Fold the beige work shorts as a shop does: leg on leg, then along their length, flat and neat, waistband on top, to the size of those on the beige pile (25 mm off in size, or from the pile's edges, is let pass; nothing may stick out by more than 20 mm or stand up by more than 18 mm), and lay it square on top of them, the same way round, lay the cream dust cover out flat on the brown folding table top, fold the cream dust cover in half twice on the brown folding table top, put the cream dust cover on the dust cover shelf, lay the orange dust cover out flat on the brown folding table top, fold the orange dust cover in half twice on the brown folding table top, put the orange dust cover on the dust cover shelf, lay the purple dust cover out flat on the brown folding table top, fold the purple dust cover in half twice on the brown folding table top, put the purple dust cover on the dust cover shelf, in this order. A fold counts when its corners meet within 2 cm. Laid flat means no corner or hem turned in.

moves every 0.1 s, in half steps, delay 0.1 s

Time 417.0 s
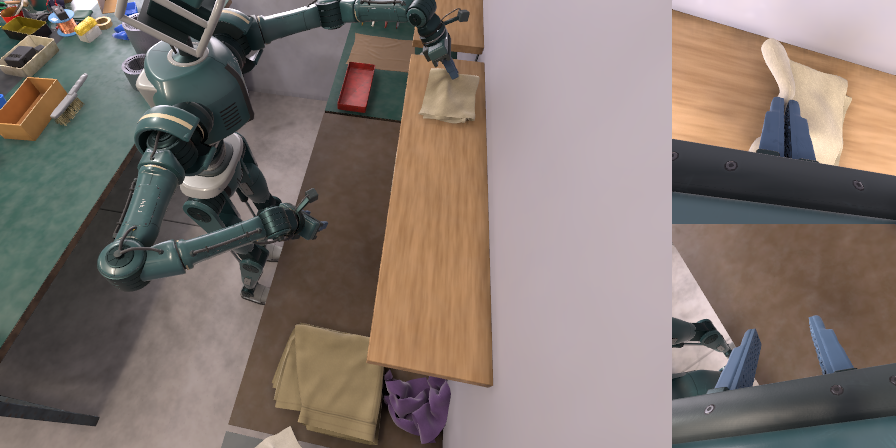C559 R489714380538577552581499442050e400664321 L591674481560579485482495402003e499653530

L503524526499500503500
L506528534499500503500e498508520
L507528535499500503500e496508521
L507528535499500503500e498512517
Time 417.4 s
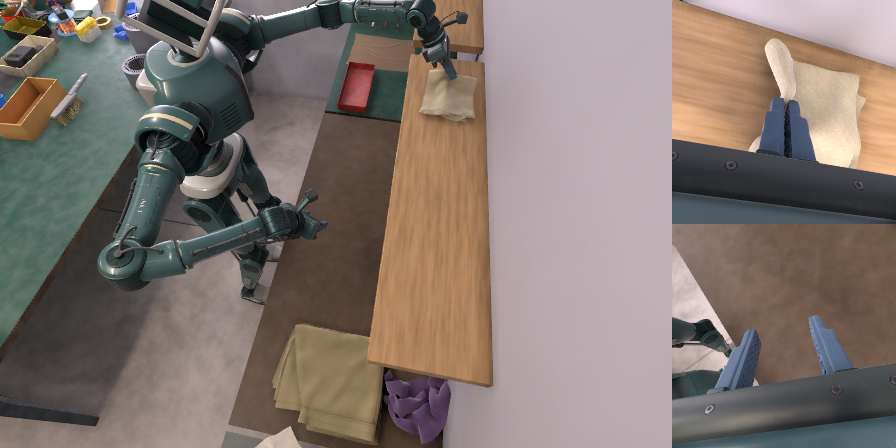C559 R489714380538577552581499442050e400664321 L591680487558580485482494402003e498655534

L507528535499500503500e495514519
L507528535498500504500
L507528535
L508526534499500503500
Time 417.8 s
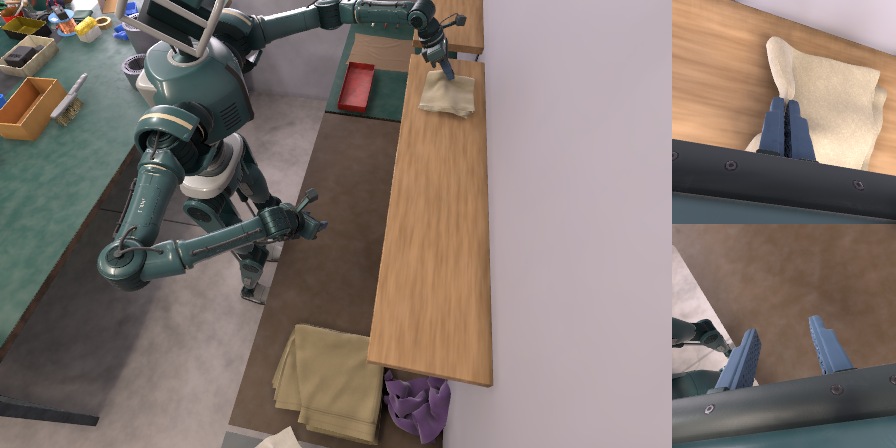C559 R489714380538577552581499442050e400664321 L593686495556581484482493402003e497658538

L507524533
L504518528498500501500
L503514521
L503512517
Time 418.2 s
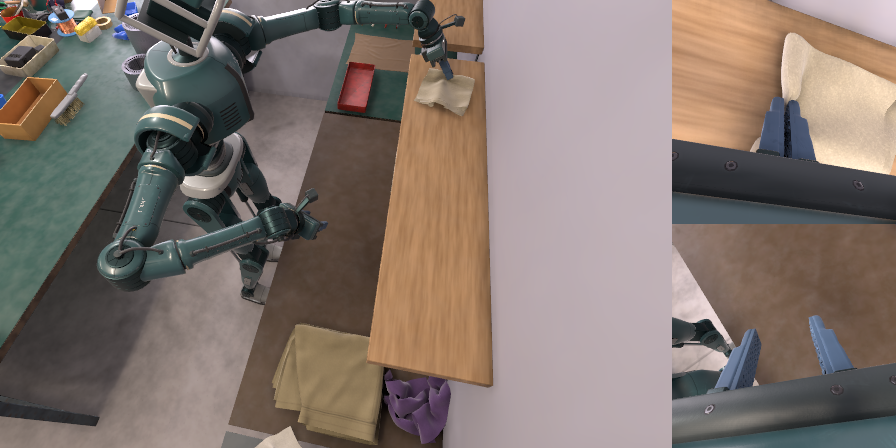C559 R489714380538577552581499442050e400664321 L594689501556581483482491402003e496660540

L503512510
L503512505502500503500
hold
hold
